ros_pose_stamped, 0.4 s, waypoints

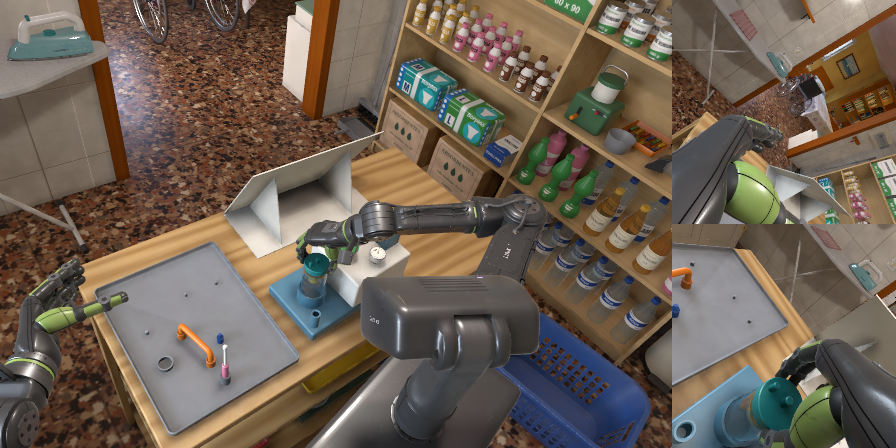R 412 -289 172, 3 0 -100, 97 22 3, 51, tips 15 12 124, 24 77 125, 6 78 125, -10 43 56, -22 42 51. L 481 162 433, 7 -100 0, -97 -7 25, 96, tips 15 12 123, 21 -106 124, 4 -106 125, -13 -107 122, -28 -104 102. Base. Camera -7 330 1060, 38 -60 -71, -75 -65 15
right_pose: {position: {x: 0.4120, y: -0.2891, z: 0.1716}, orientation: {x: 0.623, y: 0.782, z: 0.007, w: 0.012}}
right_gripper: {position: 0.0505}
right_thumb: {thumb_x: 0.0146, thumb_y: 0.0120, thumb_z: 0.1243}
right_index: {index_x: 0.0239, index_y: 0.0771, index_z: 0.1251}
right_middle: {middle_x: 0.0056, middle_y: 0.0780, middle_z: 0.1252}
right_ring: {ring_x: -0.0100, ring_y: 0.0427, ring_z: 0.0562}
right_little: {little_x: -0.0219, little_y: 0.0418, little_z: 0.0510}
left_pose: {position: {x: 0.4814, y: 0.1624, z: 0.4326}, orientation: {x: 0.575, y: -0.413, z: 0.453, w: 0.542}}
left_gripper: {position: 0.0960}
left_thumb: {thumb_x: 0.0151, thumb_y: 0.0120, thumb_z: 0.1231}
left_index: {index_x: 0.0211, index_y: -0.1056, index_z: 0.1242}
left_middle: {middle_x: 0.0040, middle_y: -0.1062, middle_z: 0.1253}
left_ring: {ring_x: -0.0126, ring_y: -0.1069, ring_z: 0.1215}
left_little: {little_x: -0.0281, little_y: -0.1044, little_z: 0.1022}
base: {forward: 0.0000, left: 0.0000, turn_left: 0.000}

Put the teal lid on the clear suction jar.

right_pose: {position: {x: 0.4107, y: -0.2892, z: 0.1741}, orientation: {x: 0.622, y: 0.783, z: 0.003, w: 0.007}}
right_gripper: {position: 0.0358}
right_thumb: {thumb_x: 0.0186, thumb_y: 0.0490, thumb_z: 0.1154}
right_index: {index_x: 0.0220, index_y: 0.0583, index_z: 0.1213}
right_middle: {middle_x: 0.0057, middle_y: 0.0597, middle_z: 0.1205}
right_ring: {ring_x: -0.0102, ring_y: 0.0421, ring_z: 0.0560}
right_little: {little_x: -0.0213, little_y: 0.0410, little_z: 0.0517}
left_pose: {position: {x: 0.4835, y: 0.1616, z: 0.4322}, orientation: {x: 0.575, y: -0.413, z: 0.453, w: 0.542}}
